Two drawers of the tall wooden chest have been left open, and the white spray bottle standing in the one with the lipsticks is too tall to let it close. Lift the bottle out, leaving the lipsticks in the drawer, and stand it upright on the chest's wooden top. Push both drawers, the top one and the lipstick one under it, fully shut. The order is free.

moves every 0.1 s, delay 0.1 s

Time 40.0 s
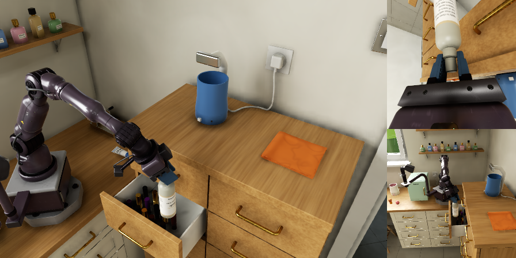C536 R482648398550586513474500597024e396595430

R487450509500507499500
R487451510500507499500
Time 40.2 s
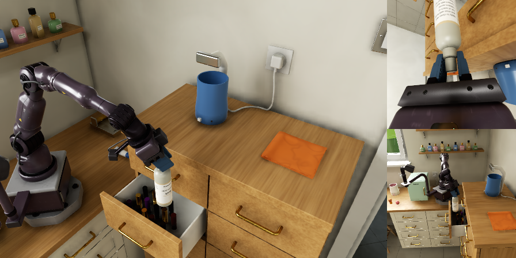C536 R480637400550586511480500598024e392592433

R486451510500507500500
R487451511500507500500
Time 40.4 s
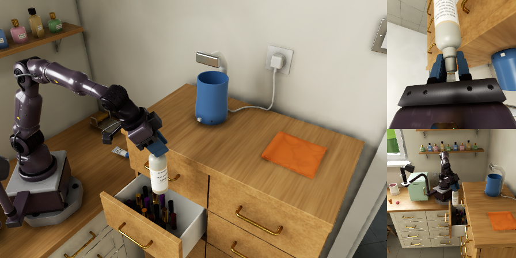C536 R477626402551586508485500599024e388589436

R489451513500507500500
R492453517500507500500
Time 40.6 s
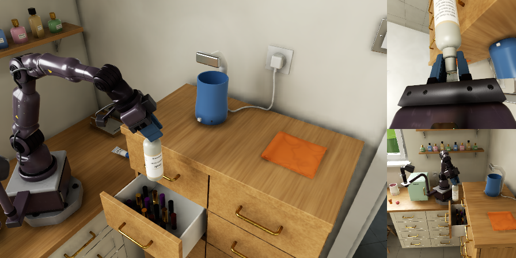C536 R474615405551586505491500600024e385587438

R498458525500507500500
R505465533500508500500
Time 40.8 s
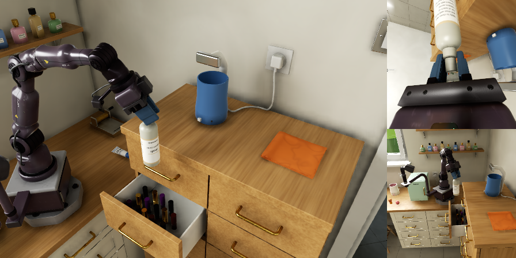C536 R472605409551586502496500600024e383587440

R515481539500507500500
R524496542500505499500
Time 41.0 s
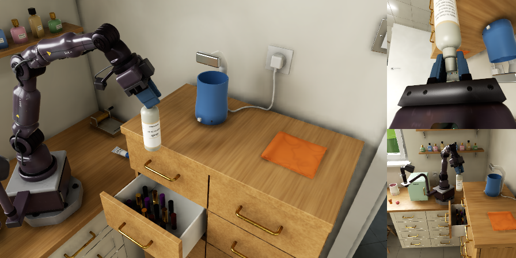C536 R474598417551586499502500600024e384587442

R528505542500503499500
R527509539500503500500
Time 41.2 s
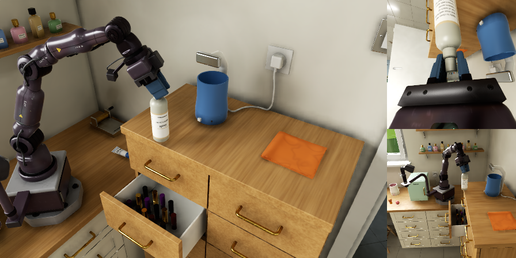C536 R480599426552586497505500600024e387588444

R521513529
R513515519500501500500
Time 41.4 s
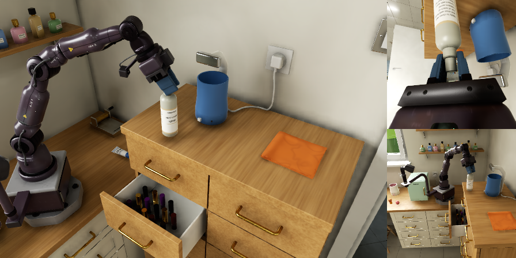C536 R485601434551586496508500600024e392590447

R506513509
R502508502
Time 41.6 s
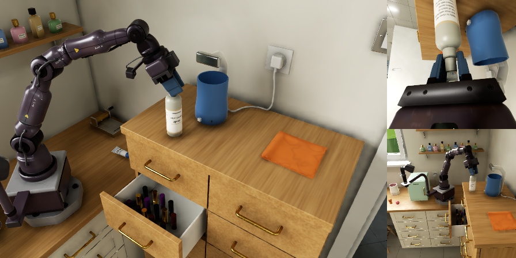C536 R488605438551586496508500600024e393591448

R500503500
hold
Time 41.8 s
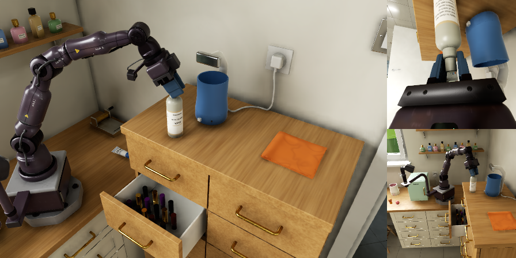C536 R488606438551586496508500600024e393591449

hold
R500502500500500500528
hold
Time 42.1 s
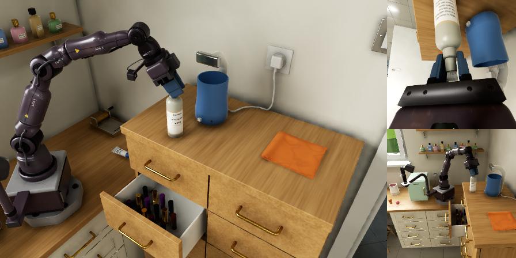C536 R488606438551586496508500600024e393590449

hold
hold
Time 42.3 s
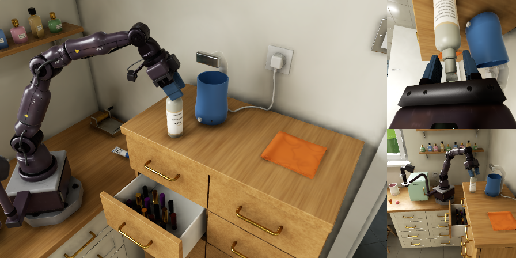C536 R488606438551586496508500600052e393590449

R494499500
R484497501
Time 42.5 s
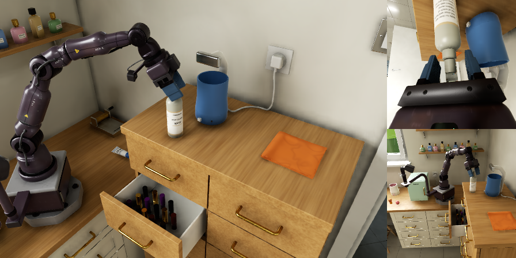C536 R488606438551586496508500600052e393590449

R472498500
R460502497500499500500
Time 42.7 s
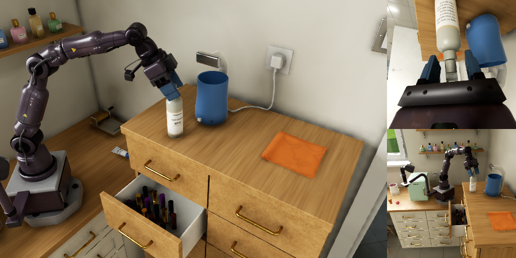C536 R485606438551586496508500600052e389589449

R458514491500498500494
R467529482500497501500
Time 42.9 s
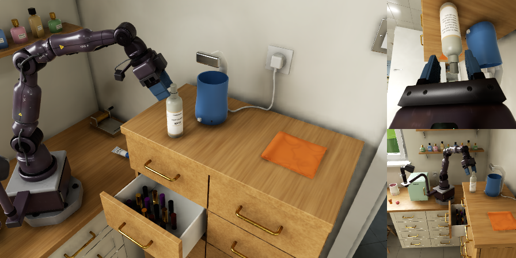C536 R476606437552585496508500600052e379585449

R477539475500496501489
R482543472500495500500
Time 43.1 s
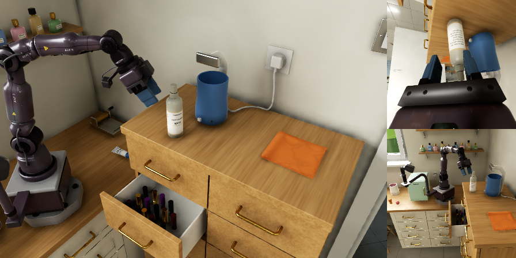C536 R469612434552585497505500600046e371583448

R484544472501495500495
R485545471500496501500
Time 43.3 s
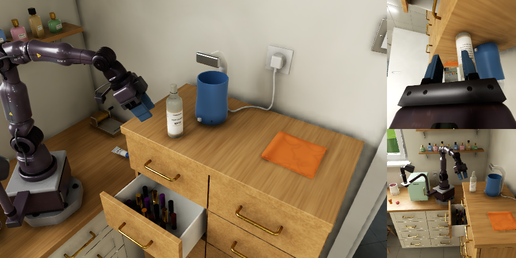C536 R465621428552585499502500600040e367582447

R486545471500496501495
R486545471500496501500
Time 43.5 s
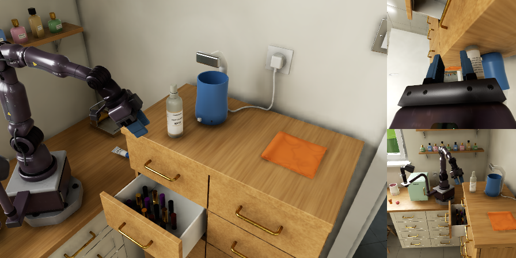C536 R462631422552585501498500600035e366582446

R486544471500495500495
R486544472500495500500
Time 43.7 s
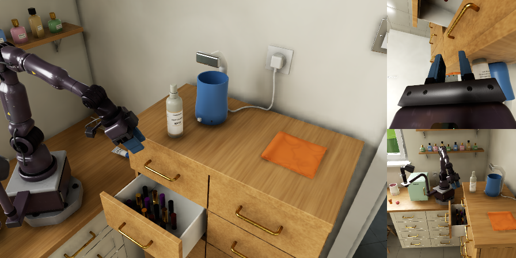C536 R459641415551586503495500600030e367583445

R486544471500495500494
R486544471499495500500
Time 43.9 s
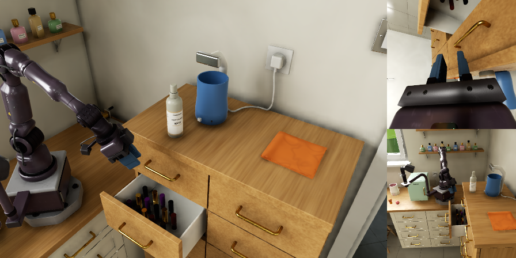C536 R456650409552586505492500600025e370583444

R485544471499495500495
R485544472500495501500
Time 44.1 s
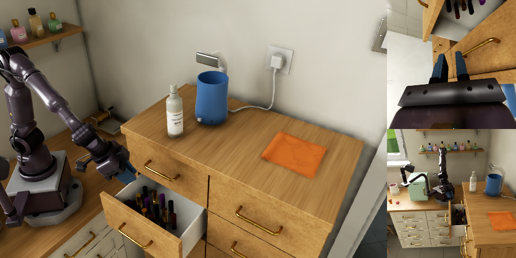C536 R453660403552585506488500599019e375584441

R486544472500495501496e529513479
R486545472499495500500e529516476
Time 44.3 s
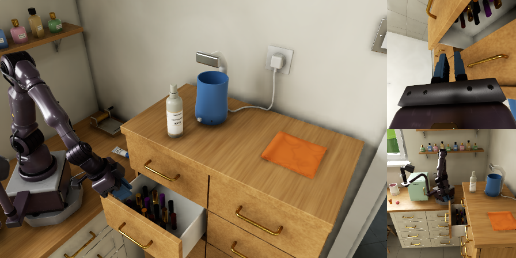C536 R449670396551586508485500599014e381586437

R486545472499496500497
R487545473500496500500
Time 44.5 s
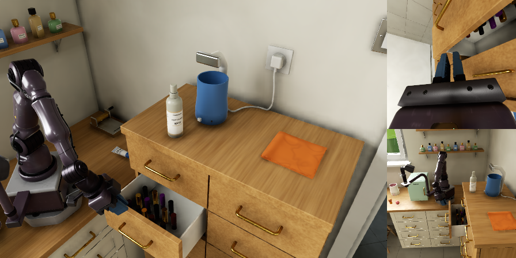C536 R446680390551586510481500598010e387590432

R489546477500496500495
R492549482500496500500
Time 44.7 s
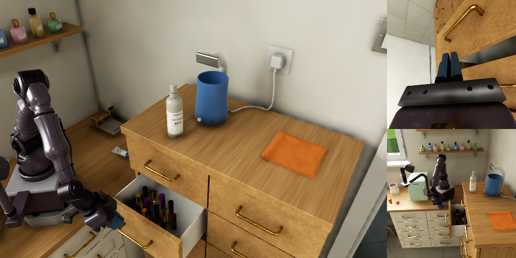C536 R443690384550586511478500598003e392595424

R497550492499497500500
R504549504
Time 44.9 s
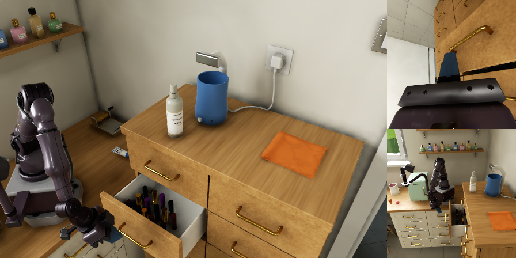C536 R441701380550586513475499597000e397601417

R509539513
R512522516
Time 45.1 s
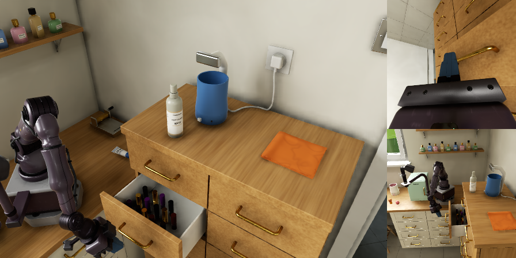C536 R442712381550586513474500597000e400607411

R510508514
R504502507
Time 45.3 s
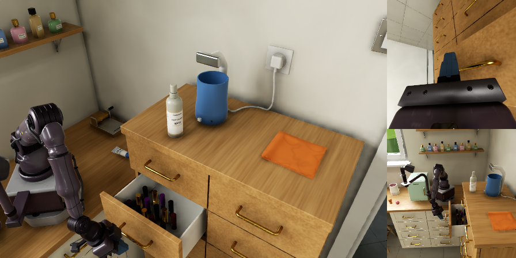C536 R445717384550586513474500597000e402610410

hold
R500500500
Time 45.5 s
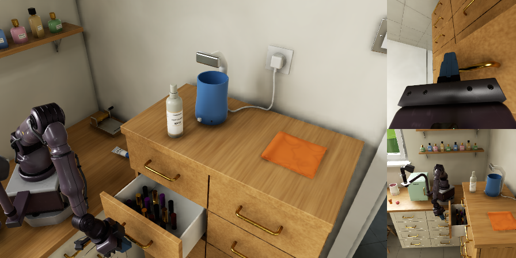C536 R446718386550586513474500597000e403610411

hold
R502500503
R504500506
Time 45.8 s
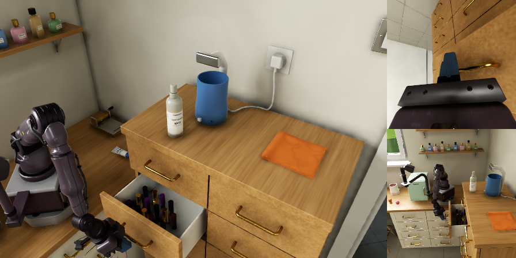C536 R446718386550586513475500597000e403610411

R507500510
R510500514
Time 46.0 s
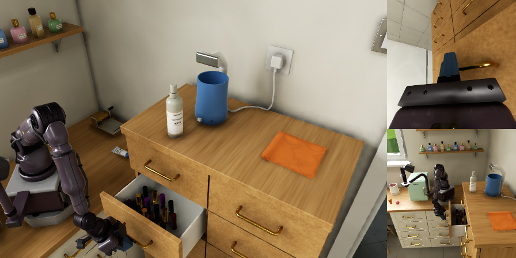C536 R447718387550586512475501597000e403610411

R515500521
R518500526
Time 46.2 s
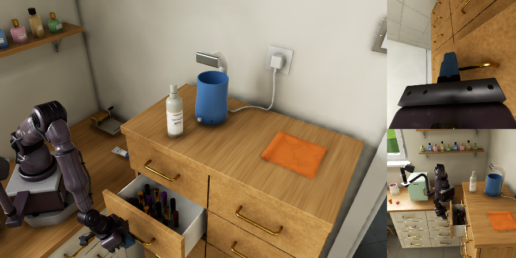C536 R449718390550586512475501597000e404610412

R521500530
R522500531
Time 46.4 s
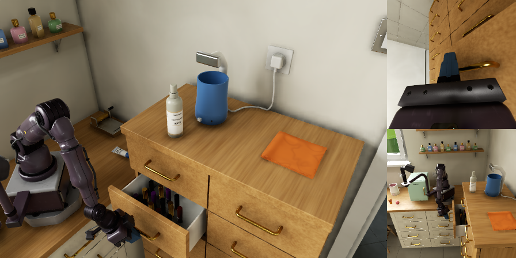C536 R453718396550586512475501597000e405609414

R522499532
R522499531
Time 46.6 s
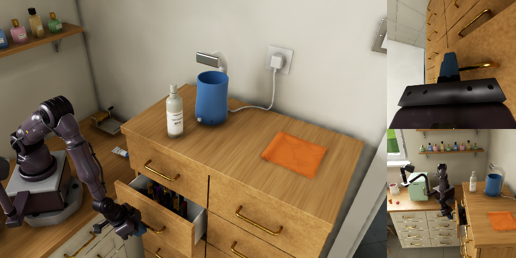C536 R457718402550586512475500597000e407609417

R520499528
R516499523
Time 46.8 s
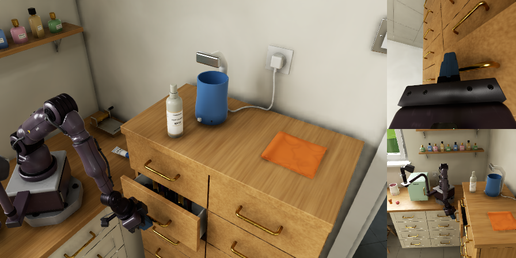C536 R461718408550586512475501597000e409609420

R513499519
R510499515
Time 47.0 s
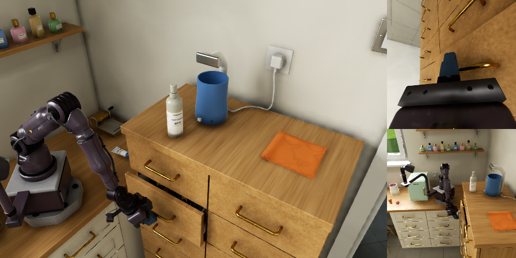C536 R464718412550586512475501597000e410609422

R509499513
R508499512
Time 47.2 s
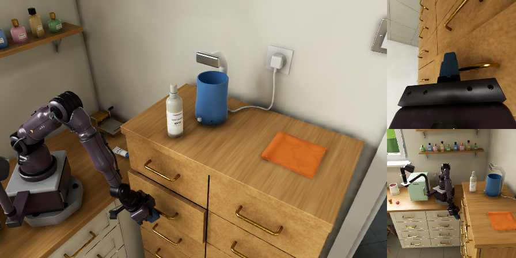C536 R466718415550586512475500597000e411609424

R506499508
hold
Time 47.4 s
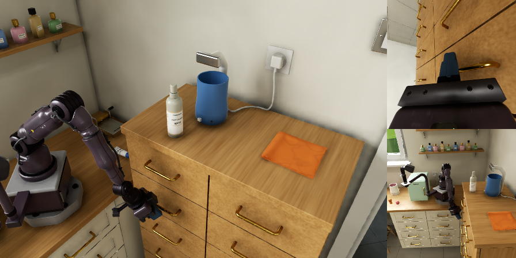C536 R468718417550586513475500597000e411609425

hold
R494498492500499500510
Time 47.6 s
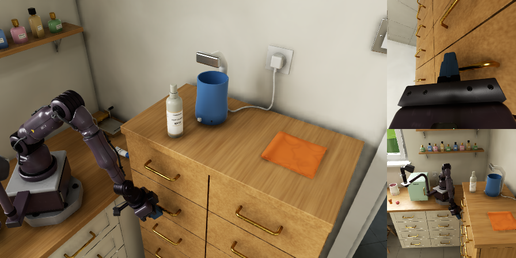C536 R468718418550586513475500597000e412609425

R487495483500500500533
R480491477
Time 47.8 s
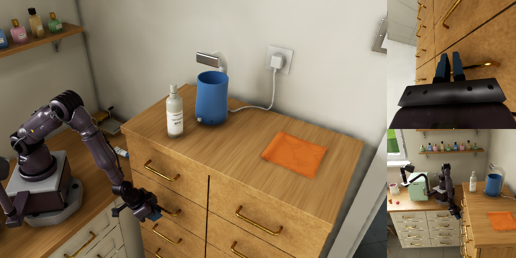C536 R466717415550586513474500597020e411609425

R476488476500500500528
R475487477
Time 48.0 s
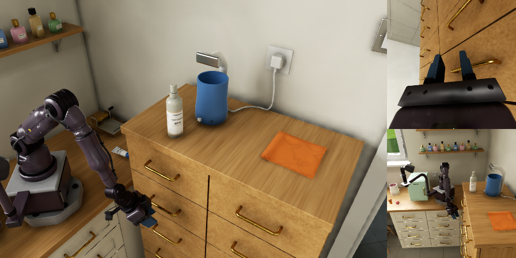C536 R462715410550586513474500597043e408607423

R476487479500500500529
R477487481
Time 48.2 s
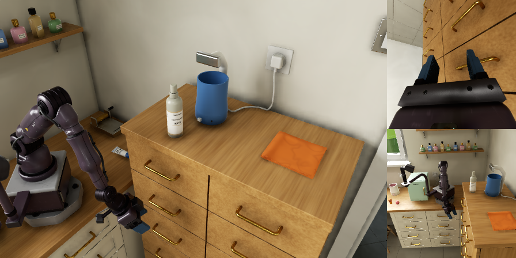C536 R456712405550586513474500597069e405605422

R478488483500500500514
R482490486
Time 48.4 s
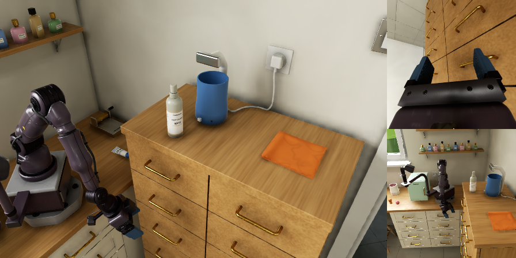C536 R451709401550586513474501597092e401602421

R488493490
R494497495
